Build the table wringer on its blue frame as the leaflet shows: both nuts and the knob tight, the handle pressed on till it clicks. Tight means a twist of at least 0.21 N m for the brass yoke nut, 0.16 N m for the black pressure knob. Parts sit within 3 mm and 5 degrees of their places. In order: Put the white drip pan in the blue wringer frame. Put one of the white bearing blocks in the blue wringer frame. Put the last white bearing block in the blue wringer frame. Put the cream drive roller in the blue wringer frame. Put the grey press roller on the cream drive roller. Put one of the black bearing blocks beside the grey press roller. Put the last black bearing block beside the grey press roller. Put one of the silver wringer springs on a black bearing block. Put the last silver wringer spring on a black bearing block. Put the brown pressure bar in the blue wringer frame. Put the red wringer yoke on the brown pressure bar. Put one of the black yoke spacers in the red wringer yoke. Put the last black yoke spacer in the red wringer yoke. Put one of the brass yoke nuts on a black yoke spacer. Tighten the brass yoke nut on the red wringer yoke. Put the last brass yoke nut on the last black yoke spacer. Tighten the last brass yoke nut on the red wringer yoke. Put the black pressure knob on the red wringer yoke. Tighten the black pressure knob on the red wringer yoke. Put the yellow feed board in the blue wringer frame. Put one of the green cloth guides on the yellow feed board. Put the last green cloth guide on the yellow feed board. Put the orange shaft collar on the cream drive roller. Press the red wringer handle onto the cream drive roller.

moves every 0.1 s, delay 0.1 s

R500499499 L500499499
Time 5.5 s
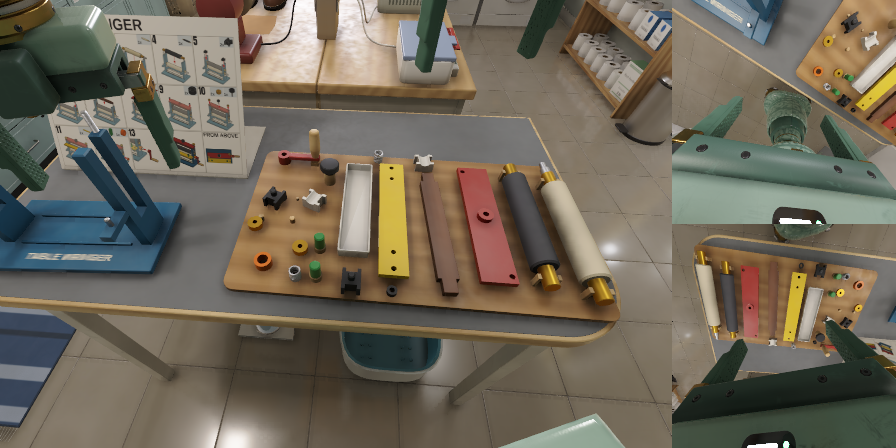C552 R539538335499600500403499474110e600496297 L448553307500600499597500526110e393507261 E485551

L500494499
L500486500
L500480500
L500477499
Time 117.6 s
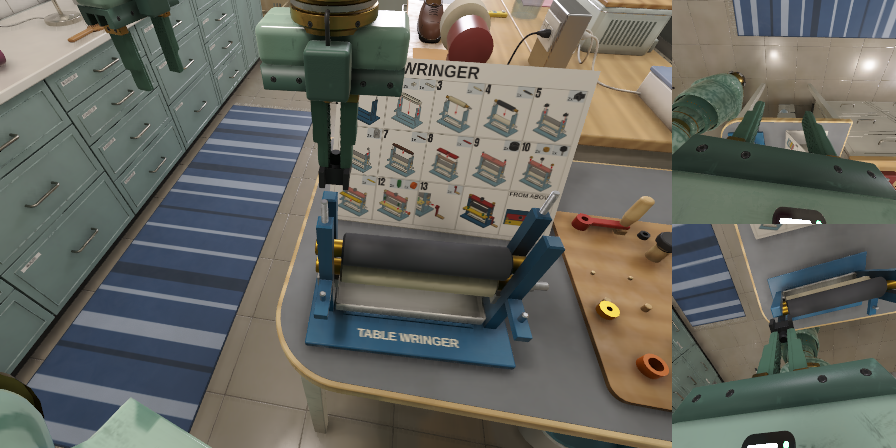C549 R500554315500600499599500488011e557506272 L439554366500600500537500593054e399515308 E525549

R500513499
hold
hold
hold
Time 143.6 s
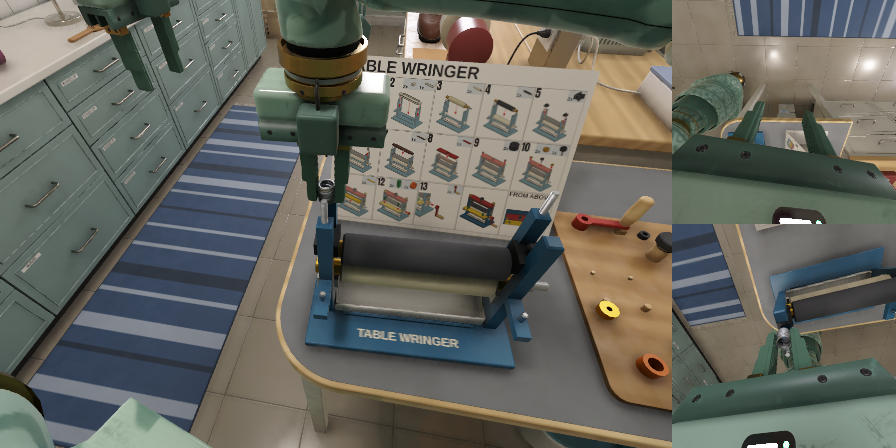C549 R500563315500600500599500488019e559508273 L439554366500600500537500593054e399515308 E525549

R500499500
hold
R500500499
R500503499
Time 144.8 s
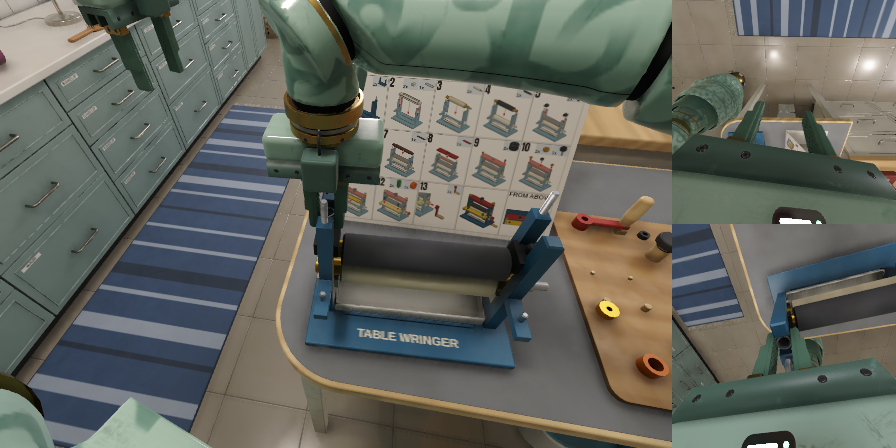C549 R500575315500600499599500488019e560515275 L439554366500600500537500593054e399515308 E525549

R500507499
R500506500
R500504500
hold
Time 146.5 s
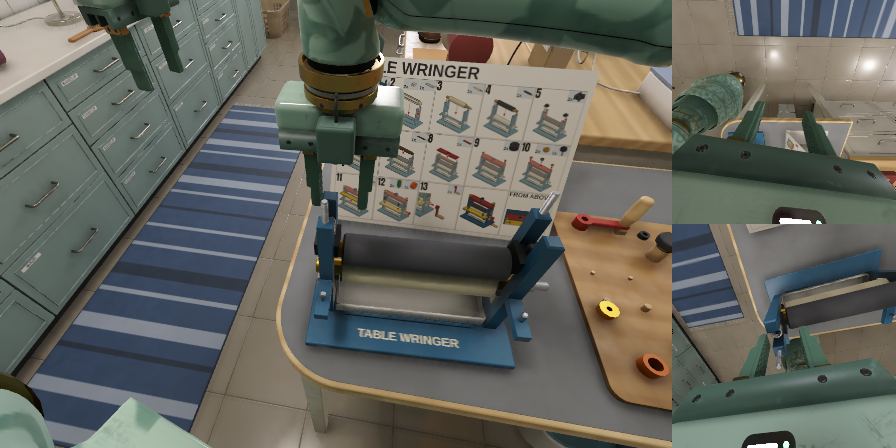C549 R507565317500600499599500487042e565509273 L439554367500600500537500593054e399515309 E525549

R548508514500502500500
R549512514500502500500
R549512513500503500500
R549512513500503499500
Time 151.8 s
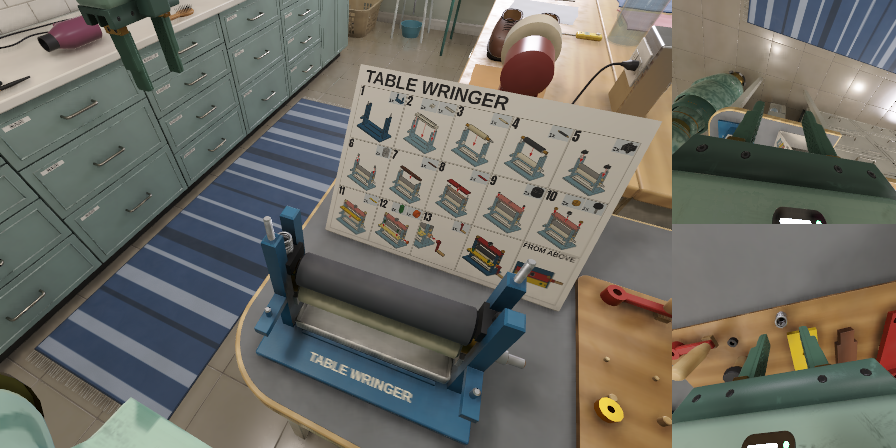C549 R664607293500600500591500458042e628537232 L439554367500600500537500593054e399515309 E525549

hold
E493499
E470497
E438493
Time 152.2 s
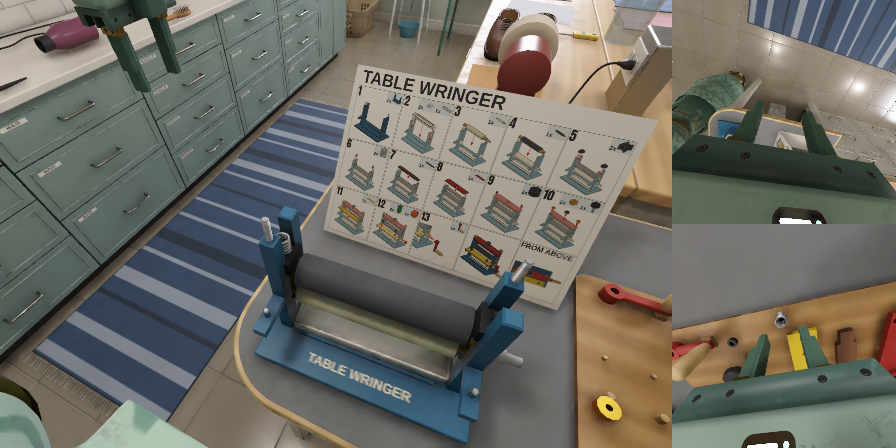C549 R661607299500600500592500462042e628537237 L434554364500600500534500594054e396515304 E522548

E408489
E394487
E399487
E424490
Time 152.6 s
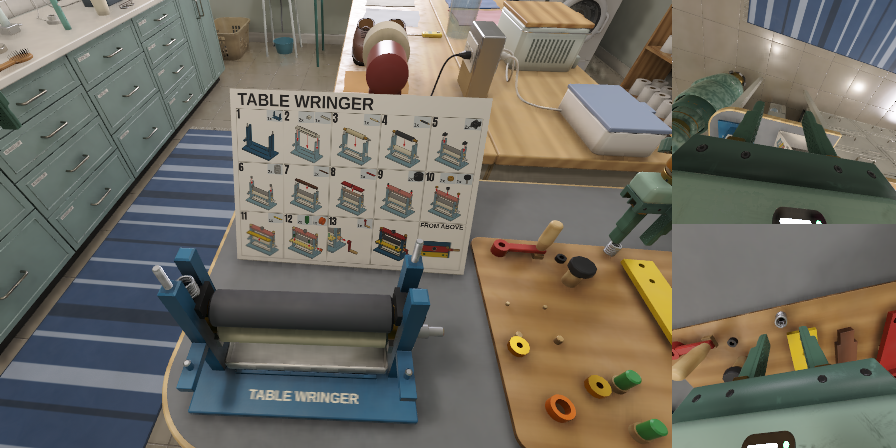C546 R619608357500600500600500502042e613538286 L385555324500600500493500600054e374516254 E498545

hold
hold
hold
hold
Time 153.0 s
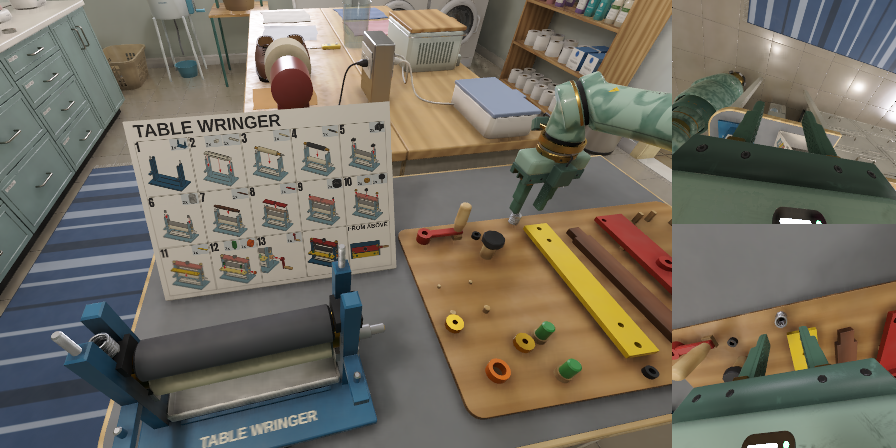C545 R598609372500600500599500517042e603538302 L372556305500600500478500598054e372517234 E490544

hold
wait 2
R499509503
R497518506
R498520505
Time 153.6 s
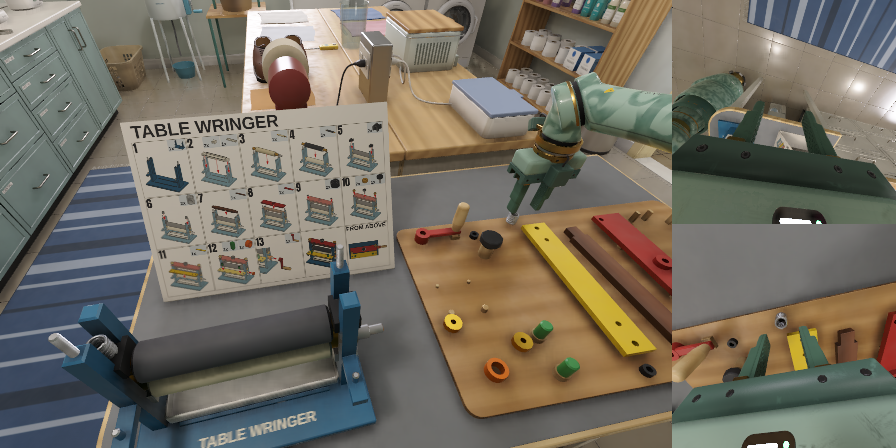C545 R597612374500600500598500517042e600541304 L372556305500600500478500598054e371517234 E490544

R499517502
R500513500
R500510500
hold
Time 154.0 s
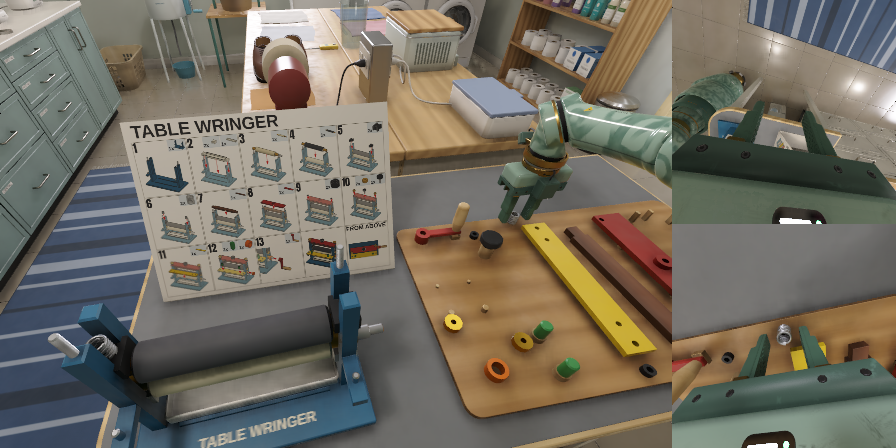C545 R597619375500600500598500517042e598546305 L372556305500600500478500598054e371517234 E490544

R500501500
hold
hold
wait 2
R500499499500499500460
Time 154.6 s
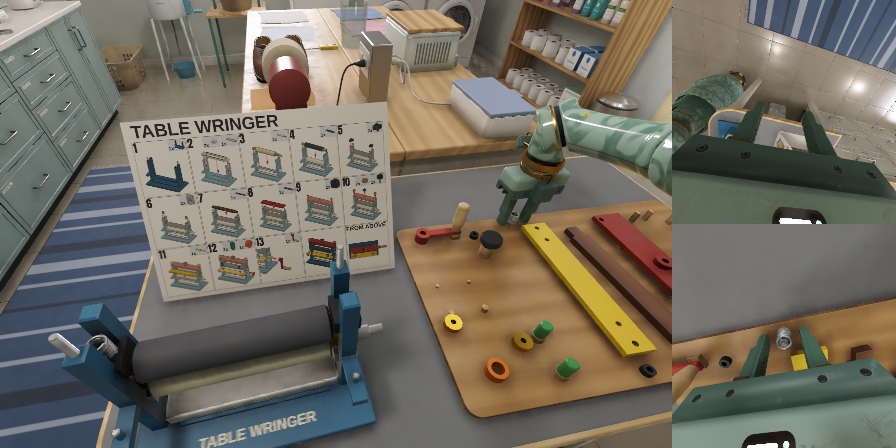C545 R597620375500600500598500517042e598546305 L372556305500600500478500598054e372517234 E490544

R500499499500499500460
R501499500500500500473
hold
hold
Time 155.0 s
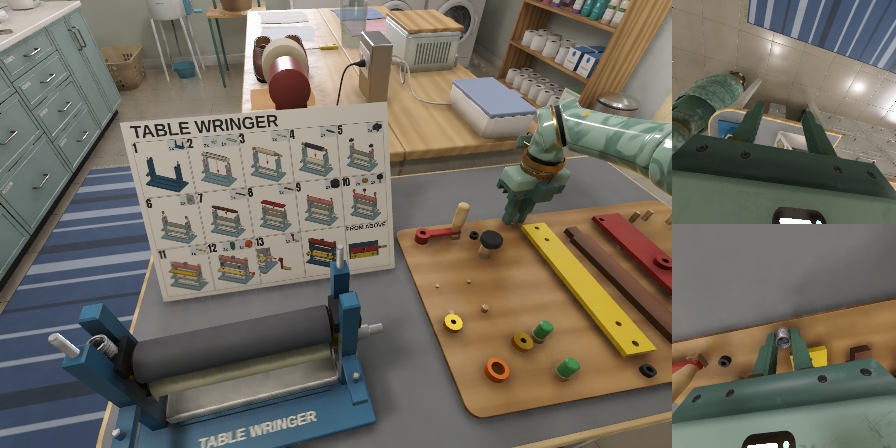C545 R597620375500600500598500518019e597546305 L372556305500600500478500598054e372517234 E490544

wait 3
R499500500
hold
hold
R500499499
hold
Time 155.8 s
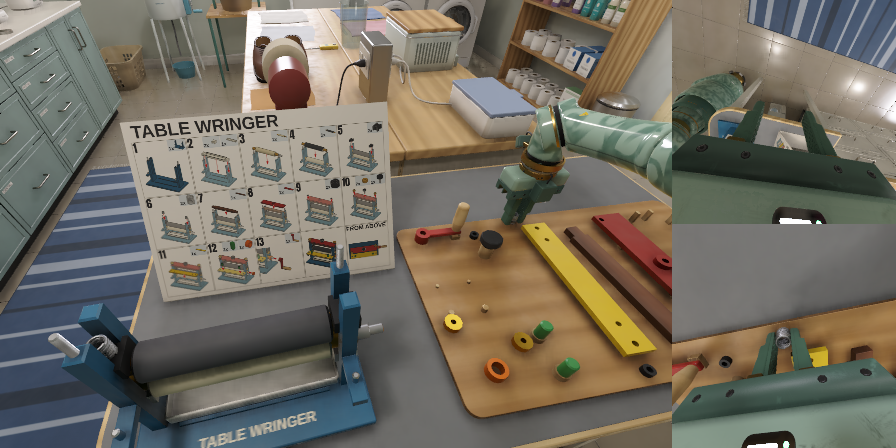C545 R597620375500600500598500518019e597546305 L372556305500600500478500598054e372517234 E490544

R500497499
R499485500
R497471499
R490463492
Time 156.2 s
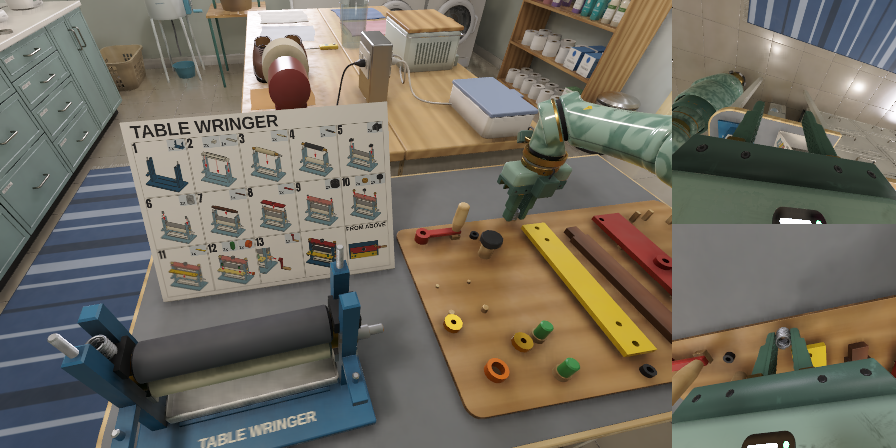C545 R596613375500600500598500518019e599542304 L372556305500600500478500598054e372517234 E490544

R482460484
R473465476
R467472471499499500500
R464477470
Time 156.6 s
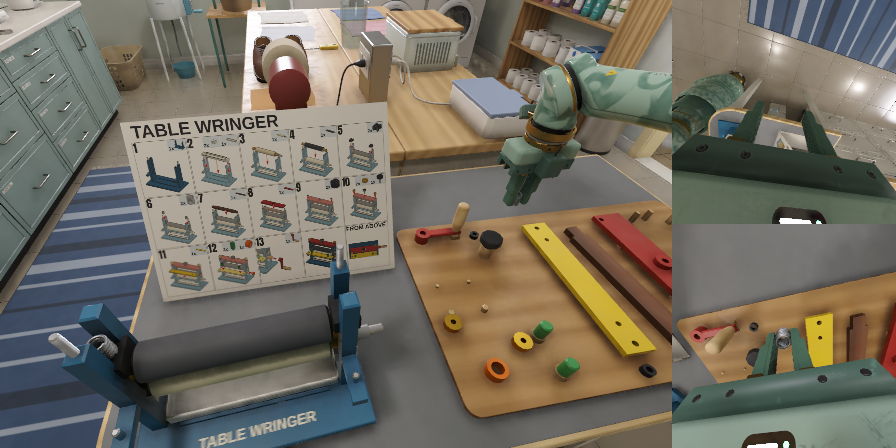C545 R585599365501600501598499519019e609531298 L372556305500600500478500598054e372517234 E490544

R463478469
R462479468500500501500
R462479468500499501500
R463479469
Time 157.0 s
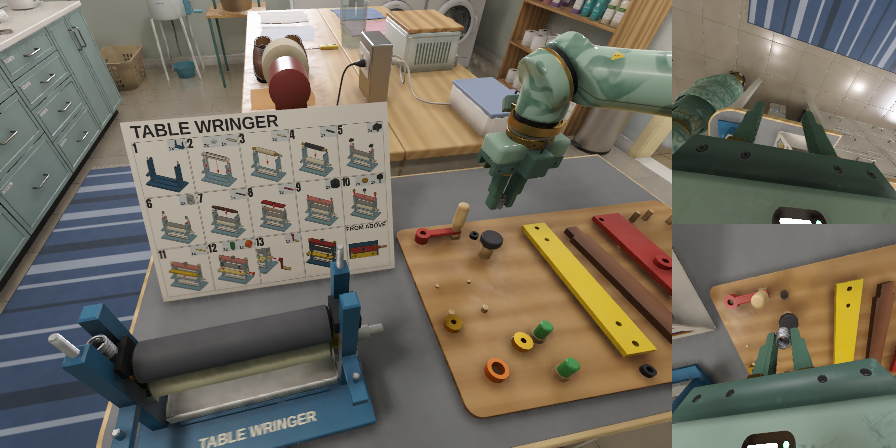C545 R569589352501600501598499520019e612525294 L372556305500600500478500598054e372517234 E490544

R463479469
R462479469
R462479469e491484502
R462478468499499501500e488484504
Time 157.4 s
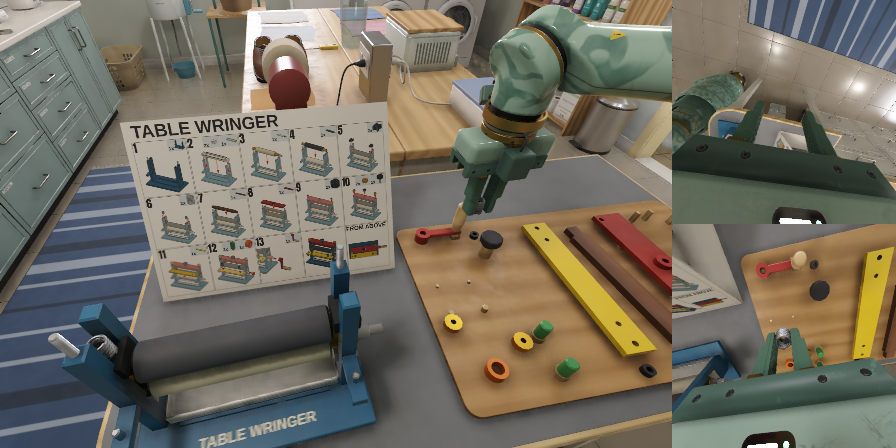C545 R552580338501600501598499520019e610520294 L372556305500600500478500598054e372517234 E490544

R462479468
R462479469
R463479469
R462479468
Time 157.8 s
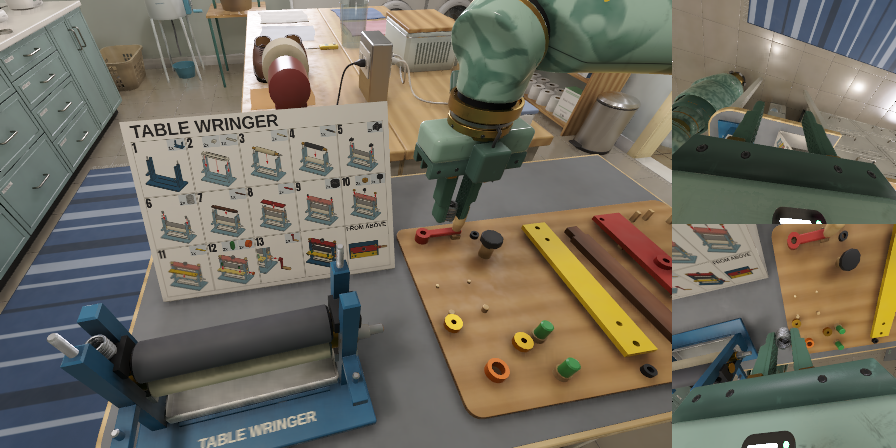C545 R536571324500600501598500521019e603514297 L372555305500600500478500598054e372517234 E490544

R462479468
R462479469499499500500
R462479469
R462479468499499501500
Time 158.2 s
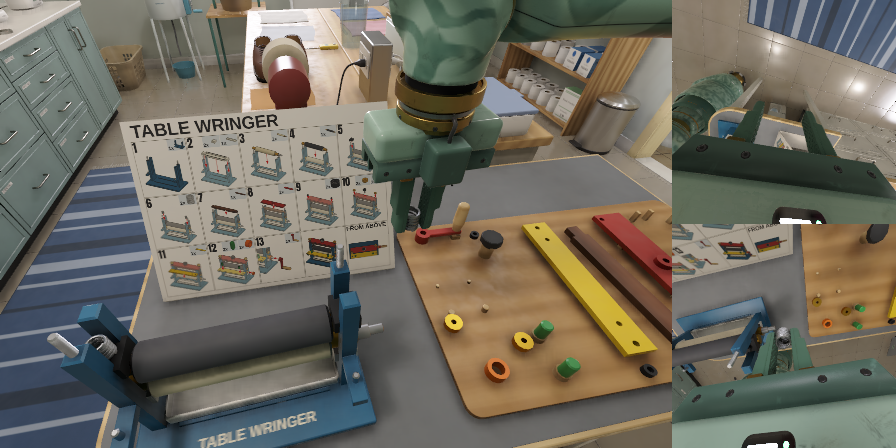C545 R520562310501600500598499521019e591507300 L372556305500600500478500598054e372517234 E490544

R463479469
R467481472
R472484477
R484491486
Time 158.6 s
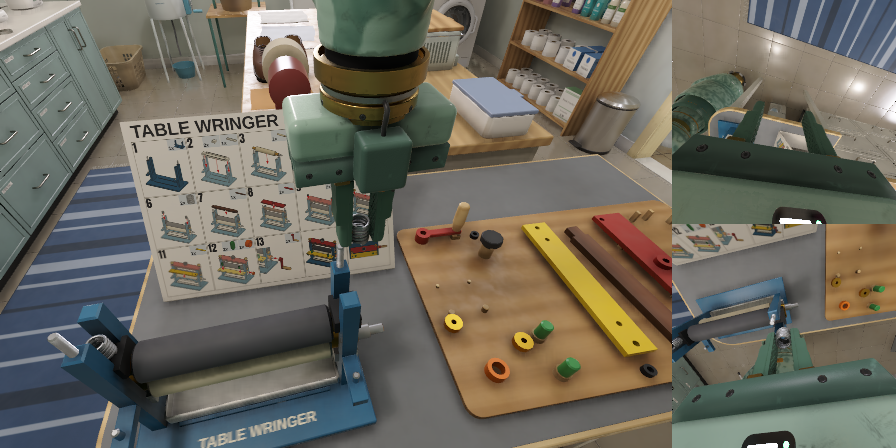C545 R505554298501600500598499522019e577502302 L372556305500600500478500598054e372517234 E490544

hold
hold
hold
hold
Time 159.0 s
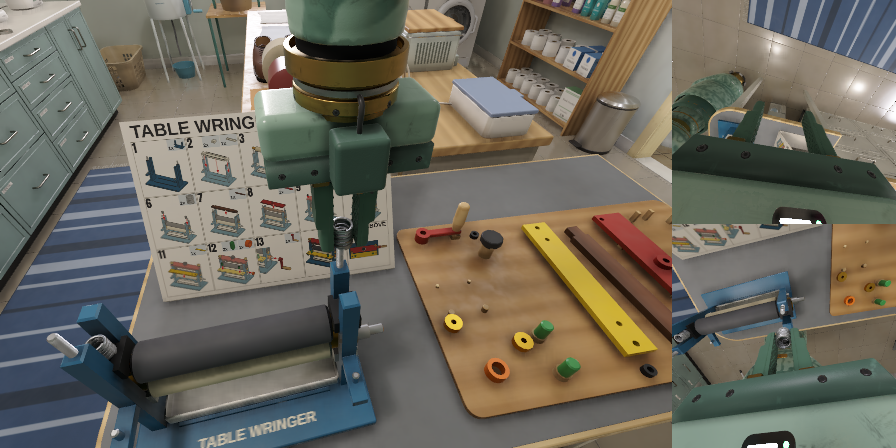C545 R504553297500600500598500522019e576501302 L372555305500600500478500598054e371517234 E490544

hold
hold
E502501
E519503
E547506
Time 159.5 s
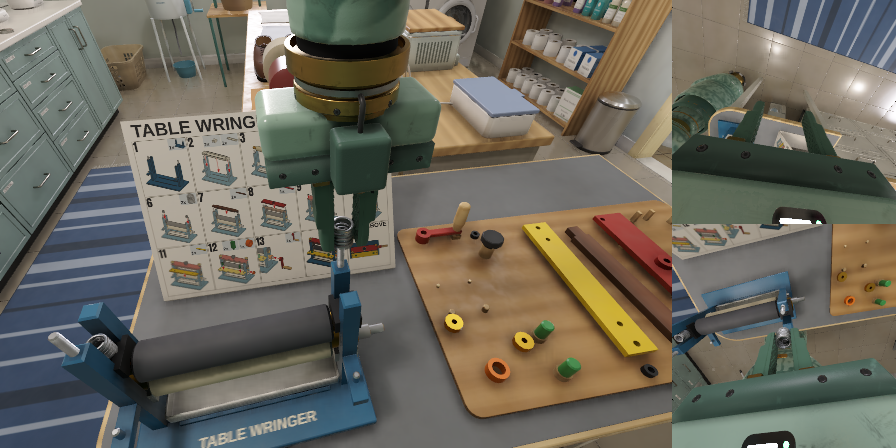C545 R505553297500600500598500520019e578501300 L373555307500600500480500598054e372517237 E491544

E574508
E585509
E574508
hold
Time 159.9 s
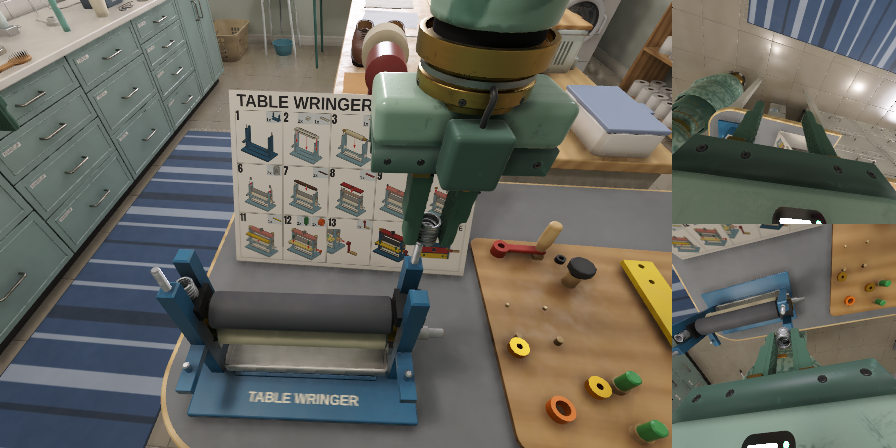C547 R528552293500600500599500488019e597500273 L406555345500600500512500599054e382516279 E510547

hold
hold
hold
hold
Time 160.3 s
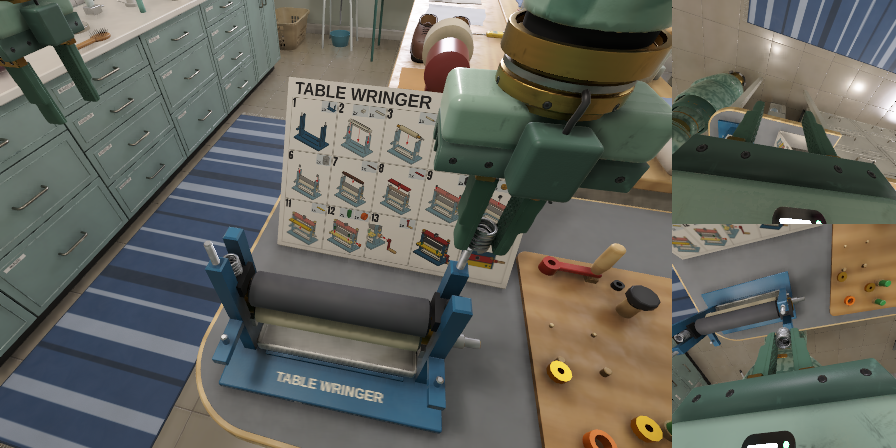C548 R533552291500600500598500480019e601500266 L415554352500600500520500598054e386516287 E514547

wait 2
R501513499
R502525499501499500500
R503527499
R502523499
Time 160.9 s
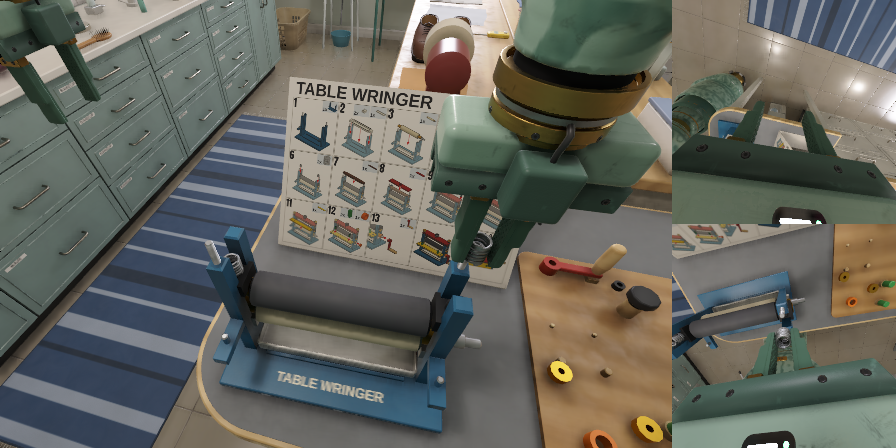C548 R533559291500600500598500481019e602505268 L415554352500600500520500598054e386516287 E514547

R500513499
hold
hold
hold
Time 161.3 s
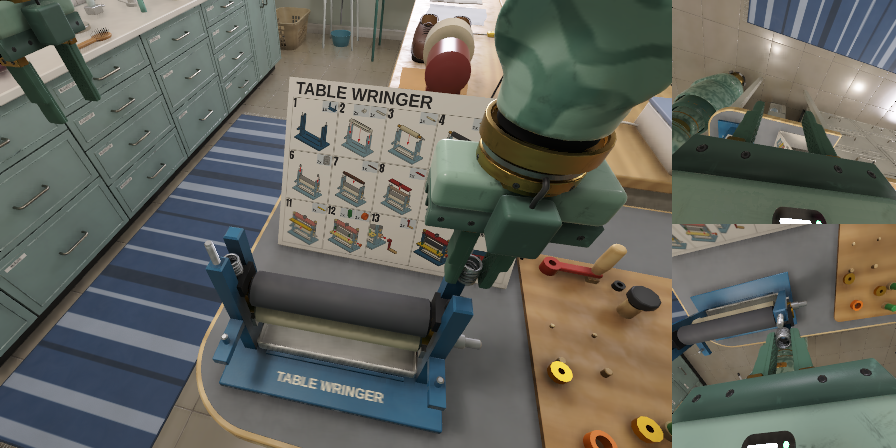C548 R533564291500600500598500481019e602507269 L415554352500600500520500598054e386516287 E514547

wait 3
R501502500
R501506501501500500500
R501512500
R500517499
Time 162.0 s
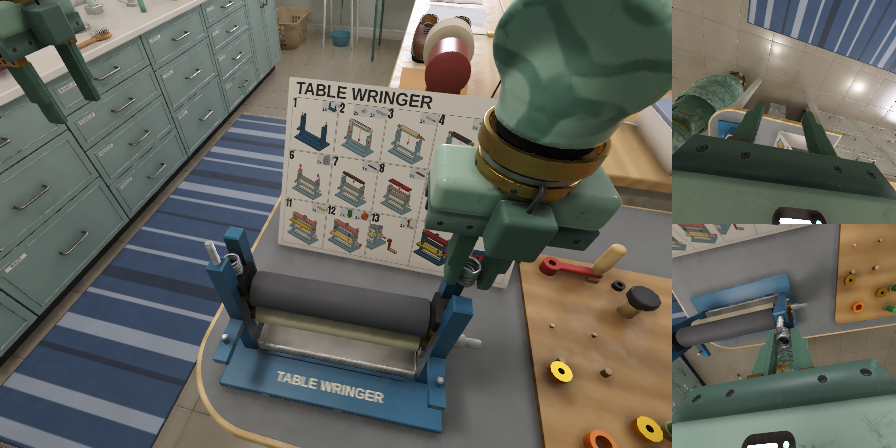C548 R534567291500600501598500481019e603508269 L415554352500600500520500598054e386516287 E514547

R500518499
R500516499
R500513500
R500511499
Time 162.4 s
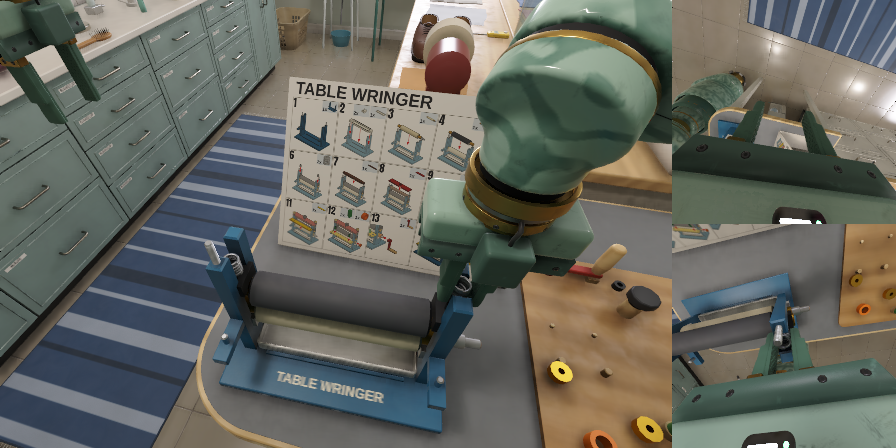C548 R534574291500600501598500481019e603512271 L415554352500600500520500598054e386516287 E514547

R500509499
R500507500
R500505500
R500504500
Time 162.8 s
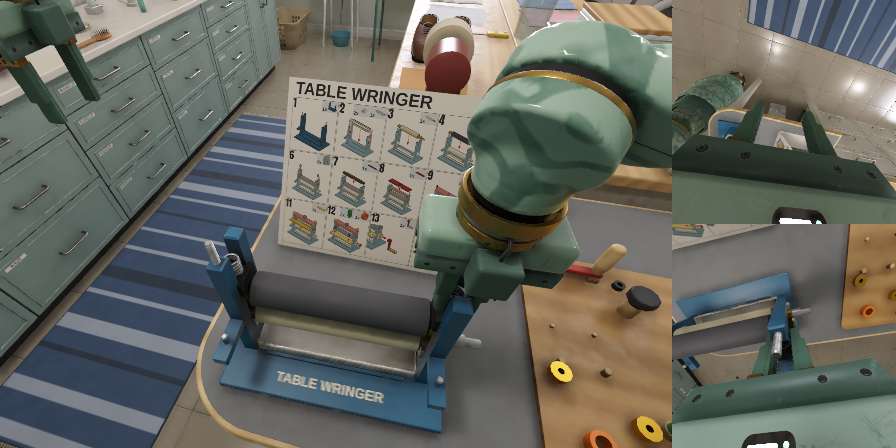C548 R534578291500600501598500481019e603514272 L415554352500600500520500598054e386516287 E514547

hold
R500501500
hold
hold
R500499500500500500539
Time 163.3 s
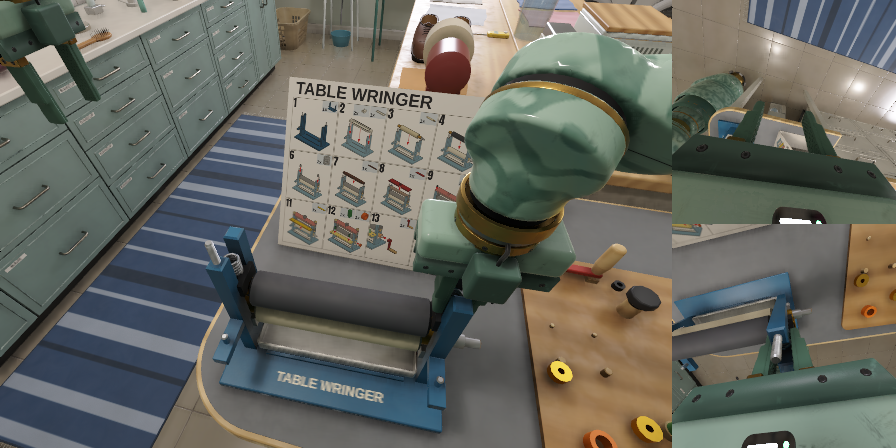C548 R534579291500600501598500481019e603515272 L415554352500600500520500598054e386516287 E514547

hold
hold
hold
R500497499
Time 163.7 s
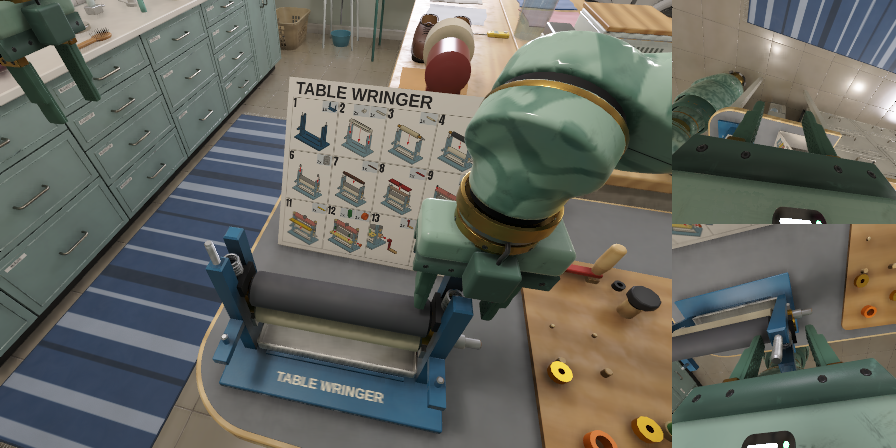C548 R534579291500600501598500481058e603515272 L415554352500600500520500598054e386516287 E514547

R500485499
R500470500
R501458500e499473488
R505452500
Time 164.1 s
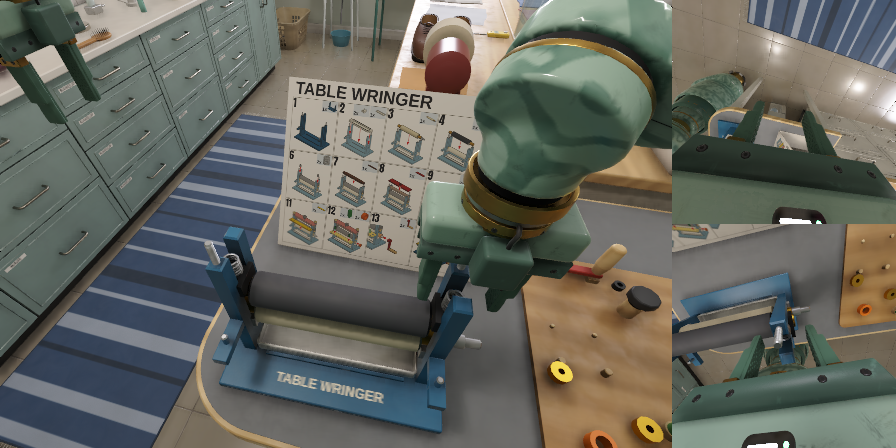C548 R534569291500600501598500481058e603508269 L415554352500600500520500598054e386516287 E514547

R519458500
R533470500
R544491500
R549510500499501499500
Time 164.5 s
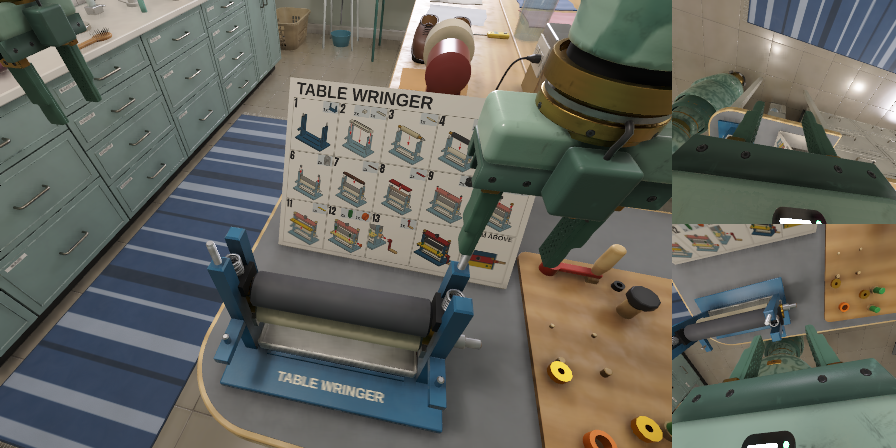C548 R544554292499600501598501481058e612503258 L415555352500600500520500598054e386516288 E514547

R551519500
R550522500
R550523499
R550523499
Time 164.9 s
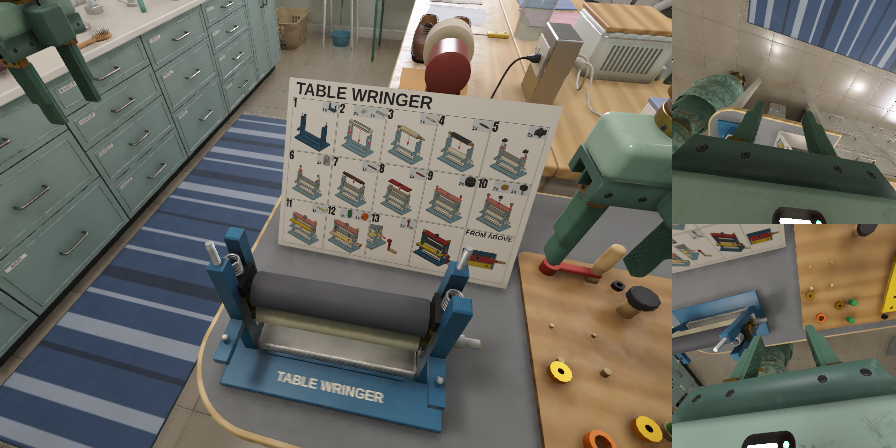C548 R566562292500600501598501480058e625511245 L415555352500600500520500598054e386516287 E514547

R550523500
R550523500
R550522500
R550522500
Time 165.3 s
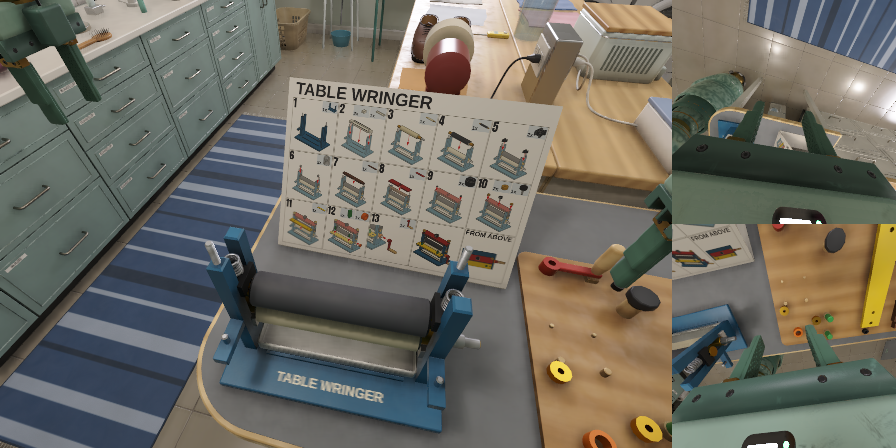C548 R588572292499600500598501480058e633519233 L415555352500600500520500598054e386516287 E514547

R551523499
R551523499
R550523500e505510483
R550523500
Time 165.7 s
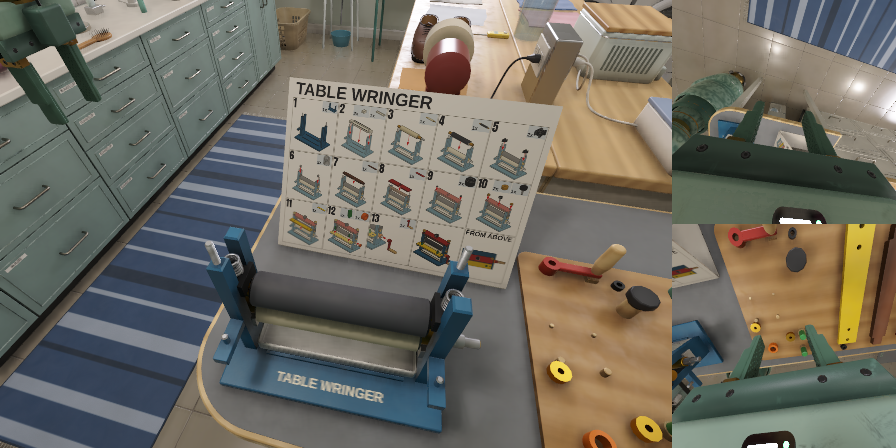C548 R611582292499600501598501480058e637525224 L415555352500600500520500598054e386516288 E514547

R550522500500501499500
R550523500
R551523500
R551523500
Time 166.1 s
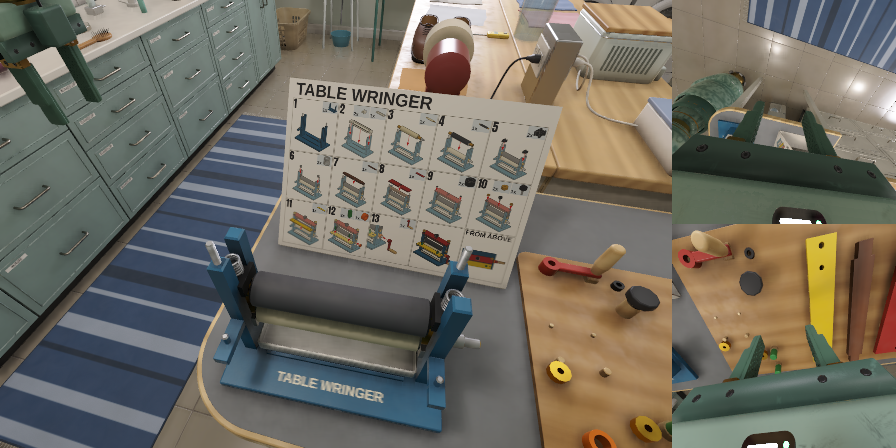C548 R633591293499600500598501479058e638530221 L415555352500600500520500598054e386516288 E514547

R550523499500500499500
R550522499
R548521500
R544520500
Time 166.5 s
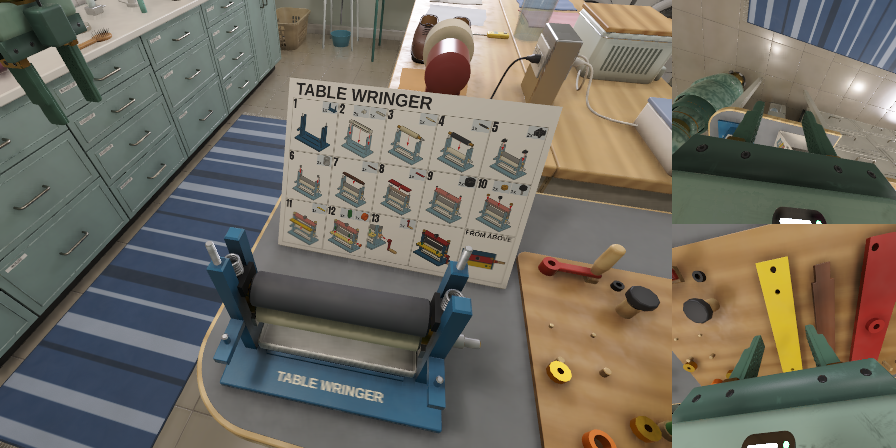C548 R654601293499600500598501479058e637533225 L415555352500600500520500598054e386516288 E514547

R536516500500500498500
R526512500
R514506500
hold
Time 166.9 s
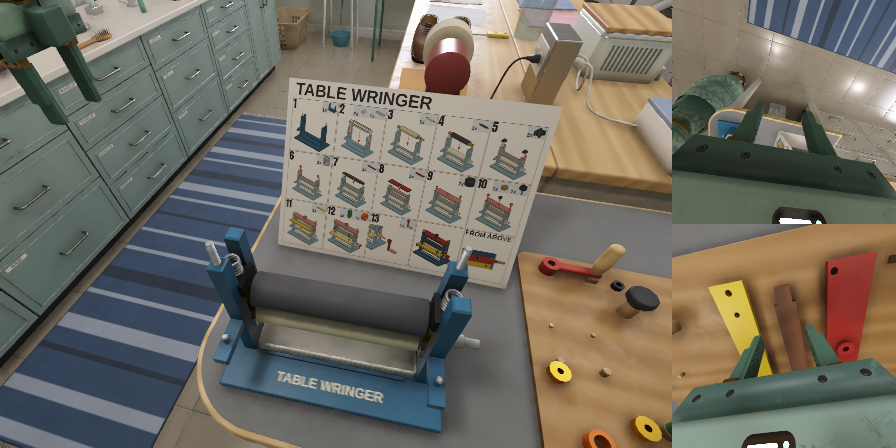C548 R668607293500600500598500479058e636536231 L415555352500600500520500598054e386516288 E514547

R501500499
hold
hold
hold
hold
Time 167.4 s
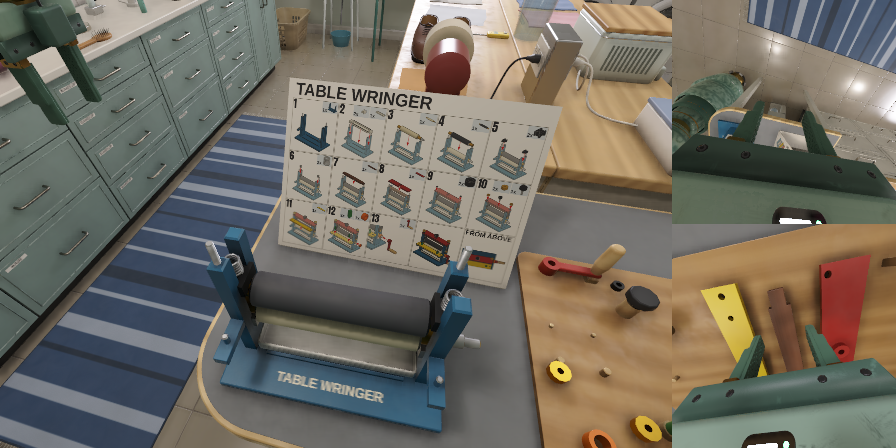C548 R669608293500600500598500479058e636536230 L415555352500600500520500598054e386516288 E514547

R500511500499500500500
R500522500499500501500
R500524500
R500520500
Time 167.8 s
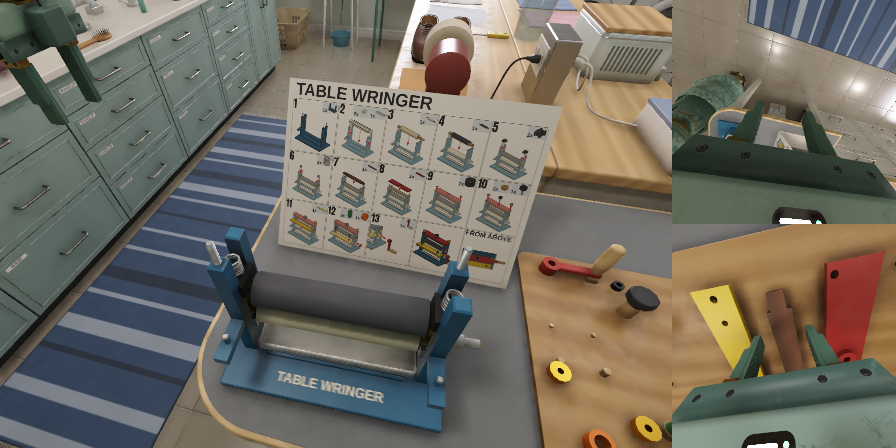C548 R669615293499600499598500479058e636539233 L415555352500600500520500598054e386516287 E514547

R500515499
R500511499
R500506500
hold
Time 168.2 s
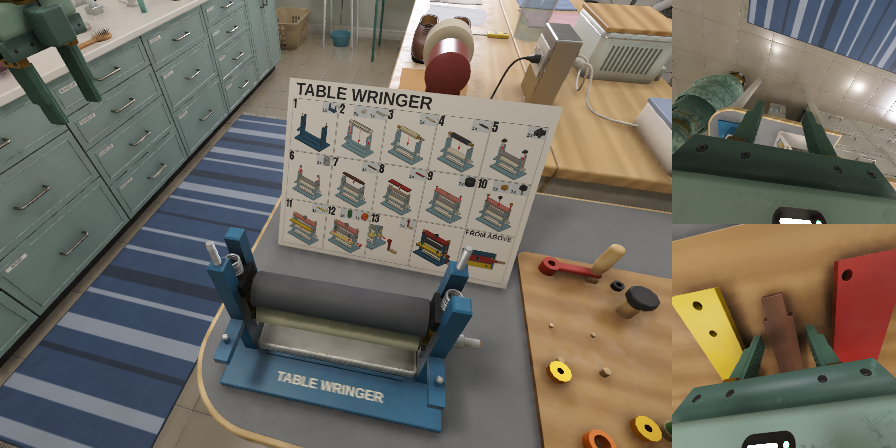C548 R669620293499600499598500479058e635542234 L415555352500600500520500598054e386516288 E514547

hold
hold
R500500499500500500460
R500500499500500500460
R500500499500500500460
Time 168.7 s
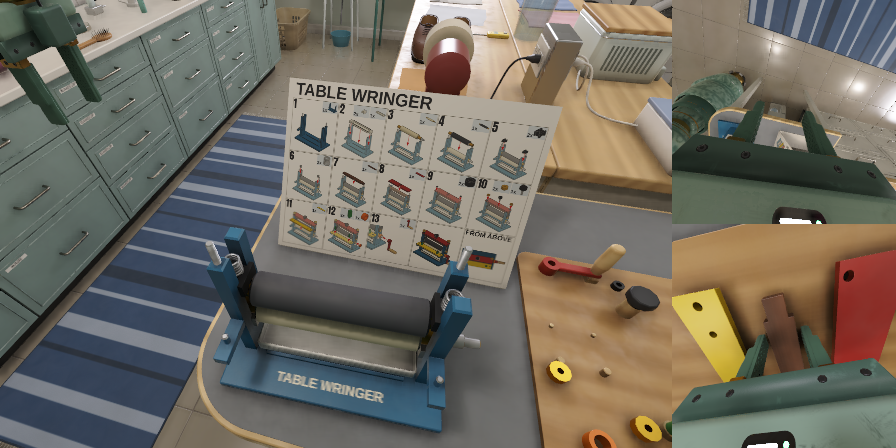C548 R669620293500600499598500479035e635542234 L415555352500600500520500598054e386516288 E514547

R500500500500500500490
R500500500500500500490
R500500500500500500490
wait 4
R499484500500502500500e501489497
R498468500500505500500
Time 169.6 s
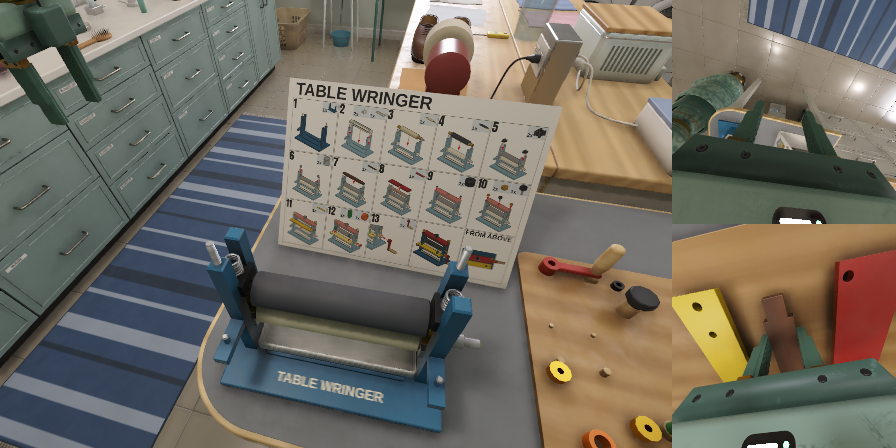C548 R669618294500600500598500478035e635540234 L415555352500600500520500598054e386516287 E514547

R494456500499509500500
R488452500499512500500
R476454500500514500500
R465460500500514500500
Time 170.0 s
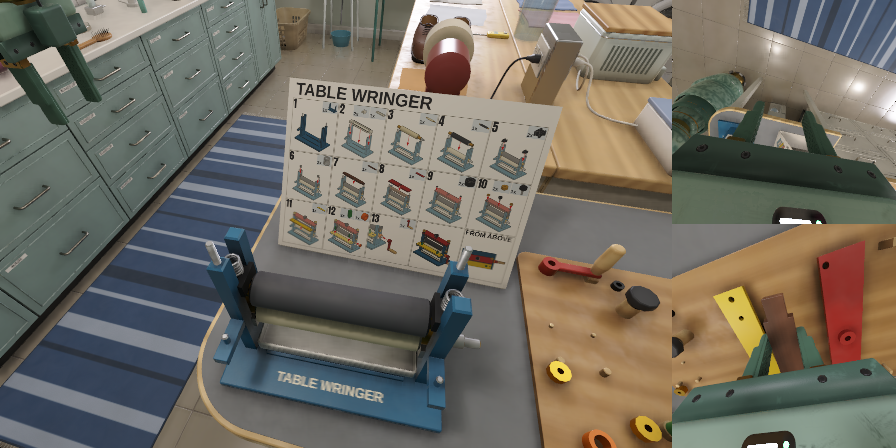C548 R663598294500600500592500462035e637531227 L415555352500600500520500598054e386516288 E514547

R457468500499514501500
R451475500499514501500
R449479500500513500500
R449480500500513500500
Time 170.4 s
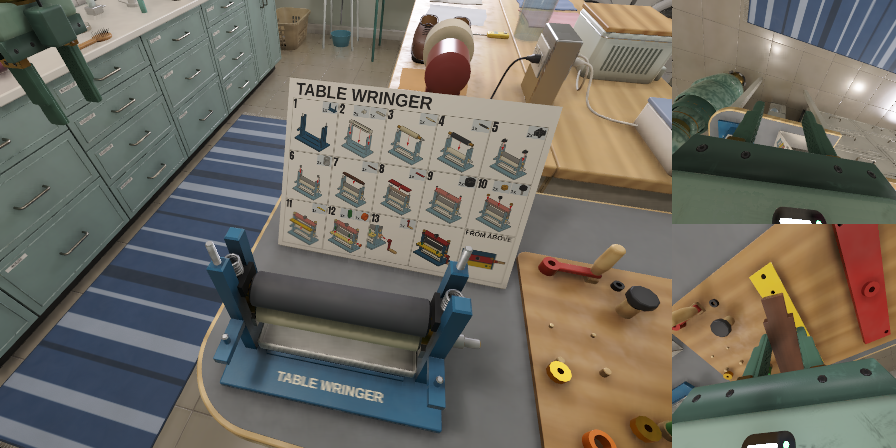C548 R642587294500600500582500443035e637528221 L415555352500600500520500598054e386516288 E514547

R448480500499514501500
R448480500499514501500e497489505
R448480500500513501500e497489508
R448480500500513501500e496489511
